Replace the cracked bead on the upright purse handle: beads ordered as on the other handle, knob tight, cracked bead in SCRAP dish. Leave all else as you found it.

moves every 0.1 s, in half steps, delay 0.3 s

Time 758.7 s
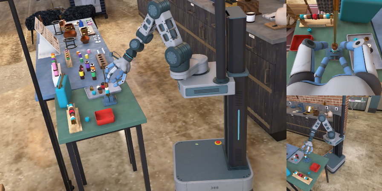C528 R424720711431571483531550581058t500462657i538500657m500539657r461500657e507619703

hold
hold
hold
R500502500t500505500i494500500m500494500r505500500
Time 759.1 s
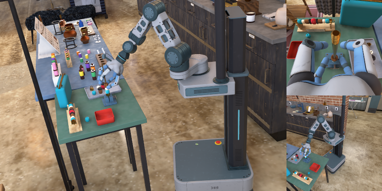C528 R415721709431571483532550581058t500462657i538500657m500539657r461500657e501621702

R500504500t500511500i488500500m500488500r511500500
Rt500511500i488500500m500488500r511500500
Rt500507500i496500500m500493500
Rt500502499i495500498m500495498r505500498
Rt500504498i492500496m500491496r508500496
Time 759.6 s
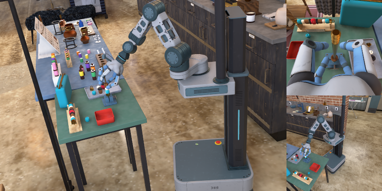C528 R415721709431571483532550581049t500466657i534500658m500534658r465500657e501621702

Rt500505497i489500495m500488495r511500495
hold
Ri495500498m500490496
R500496500t500501500
